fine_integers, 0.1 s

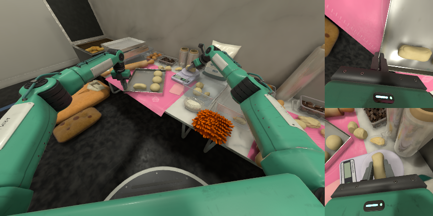R 935 -334 72, 59 38 -71, 54 -84 0, 29. L 795 173 26, -1 -1 -100, -21 -98 1, 4. Camera 135 -10 472, 69 -8 -72, -12 -99 0
93482,-33423,7172,-26174,-7629,-10677,2922,79473,17336,2626,31136,-3353,-97,371

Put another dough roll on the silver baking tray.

93250,-30861,10461,-26311,-7340,-10738,2818,79466,17327,2648,31170,-3357,-83,0
